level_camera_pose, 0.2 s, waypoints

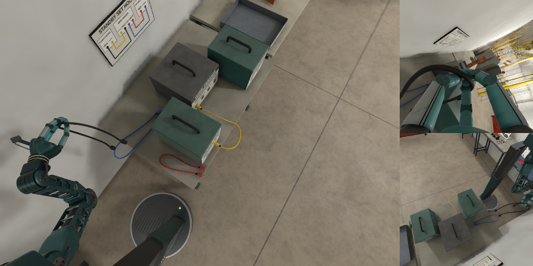R -558 722 267, 27 14 95, 85 -50 -16, 0, tips 0 -6 154, 6 3 154, -5 3 155. Base. Camera 2102, -3 96 29, 100 3 0
R360680317527514595585450484000t500500500i500500500m500500500 B500500500

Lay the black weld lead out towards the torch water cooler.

R361680317527514595585450483052t500533476i463479464m539478461 B443497555
